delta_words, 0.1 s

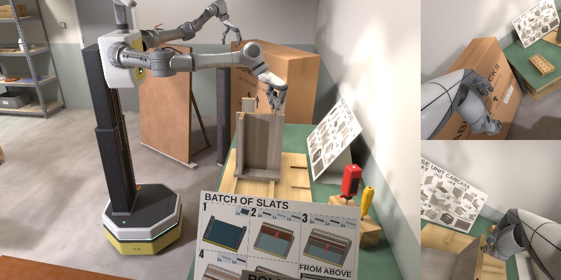R 251 433 1137, 0 100 -1, 88 0 -48, 0, tips 17 40 134, 17 60 136, 7 48 70, -11 45 62. L 118 322 2001, -17 98 0, -97 -17 18, 67, tips 12 -9 134, 25 -93 135, 7 -93 136, -12 -93 132. Base. Camera 1509, -1 45 89, 100 3 0

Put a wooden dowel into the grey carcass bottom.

R right 1 away 1t500507498i501492498m500500500r500499500 L right 0t500501500i501501500m500500500r500500500 B500500500
